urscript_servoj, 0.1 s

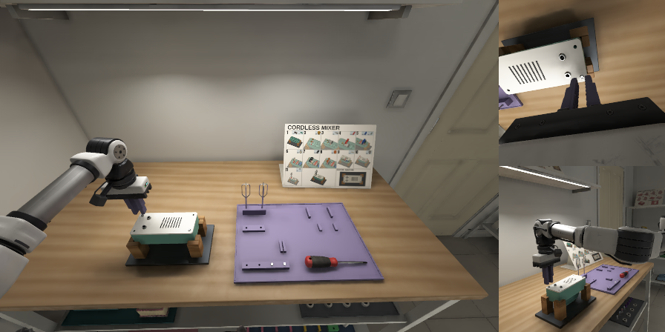R joints -72 95 84 94 84 96 169, 729 226 158, 0 0 -100, 19 98 0, 14. Torso joints 677. Base. Camera 255 -21 633, 78 -19 -60, -24 -97 0
servoj([-1.2548, 1.6573, 1.4643, 1.6321, 1.4733, 1.6703, 2.9477])
rq_move(223)
set_torso([0.677])
set_base([0.000, 0.000, 0.0000])

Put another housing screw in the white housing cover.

servoj([-1.2552, 1.6644, 1.4572, 1.6346, 1.4655, 1.6764, 2.9352])
